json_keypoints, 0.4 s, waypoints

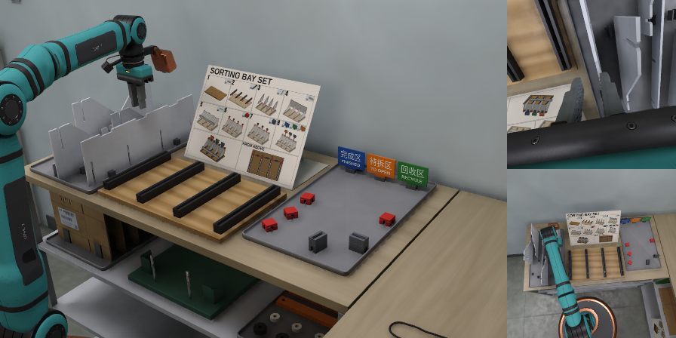R 655 37 195, 0 0 -100, 21 98 0, 23. Base. Camera -760 -1099 827, 79 42 -44, 45 -89 -5
{"arm": {"points": [655.8, 36.8, 315.5, 650.8, 16.0, 195.5, 659.7, 58.1, 195.5]}, "base": [0.0, 0.0, 0.000]}

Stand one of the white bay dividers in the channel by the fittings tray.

{"arm": {"points": [655.3, 37.7, 315.7, 650.4, 17.0, 195.7, 659.2, 59.1, 195.8]}, "base": [28.6, 62.5, 0.000]}
